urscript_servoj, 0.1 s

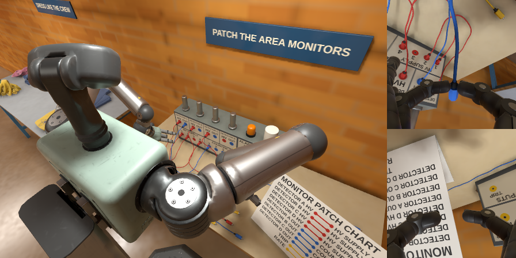R joints 94 30 -139 129 -72 -55 135, 439 -268 203, 53 -25 -81, 50 87 6, 26, tips 0 -23 129, 23 100 132, 0 21 130, -23 103 129. L joints 103 41 -137 136 -71 -49 126, 438 289 252, 49 23 -84, -51 86 -7, 7, tips 0 17 131, 23 -77 146, 0 -9 132, -23 -85 143. Torso joints 928. Base. Camera -75 -415 1071, 55 48 -68, 59 -80 -9
servoj([1.6460, 0.5150, -2.4265, 2.2459, -1.2583, -0.9581, 2.3573]) # right
rq_move(202) # right
set_thumb([0.000, -0.023, 0.129]) # right
set_index([0.023, 0.100, 0.132]) # right
set_middle([0.000, 0.021, 0.130]) # right
set_ring([-0.023, 0.103, 0.129]) # right
servoj([1.7981, 0.7162, -2.3842, 2.3691, -1.2365, -0.8528, 2.1956]) # left
rq_move(240) # left
set_thumb([0.000, 0.017, 0.131]) # left
set_index([0.023, -0.077, 0.146]) # left
set_middle([0.000, -0.009, 0.132]) # left
set_ring([-0.023, -0.085, 0.143]) # left
set_torso([0.928])
set_base([0.000, 0.000, 0.0000])

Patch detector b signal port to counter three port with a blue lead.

servoj([1.6523, 0.5115, -2.4229, 2.2540, -1.2730, -0.9514, 2.3732]) # right
set_thumb([0.000, -0.022, 0.129]) # right
set_index([0.023, 0.102, 0.129]) # right
set_ring([-0.023, 0.102, 0.129]) # right
servoj([1.6996, 0.8250, -2.3284, 2.3299, -1.2051, -0.8974, 2.0865]) # left
rq_move(255) # left
set_thumb([0.000, 0.006, 0.125]) # left
set_middle([0.000, 0.009, 0.118]) # left
set_ring([-0.023, -0.087, 0.141]) # left
set_torso([0.925])
set_base([0.000, 0.000, -0.0004])
